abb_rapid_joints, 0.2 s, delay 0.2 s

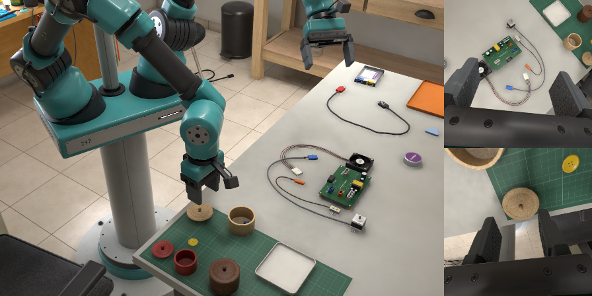R joints -24 49 101 -28 42 -151, 621 -25 884, 0 0 -100, 31 -95 0, 50. L joints 7 11 109 27 19 118, 593 358 1107, 70 -30 -65, -41 -91 -1, 94. Camera 1336 -431 1642, -67 43 -61, 54 84 1
T_ROB_R: MoveAbsJ [-23.7,48.7,101.1,-28.2,42.3,-151.3], vmax, fine, tool0;
T_ROB_R: g_MoveTo 50.3;
T_ROB_L: MoveAbsJ [7.0,10.6,108.9,26.9,18.8,118.1], vmax, fine, tool0;
T_ROB_L: g_MoveTo 94.0;

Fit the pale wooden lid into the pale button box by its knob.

T_ROB_R: MoveAbsJ [-23.4,49.1,101.1,-28.5,41.7,-151.2], vmax, fine, tool0;
T_ROB_R: g_MoveTo 39.3;
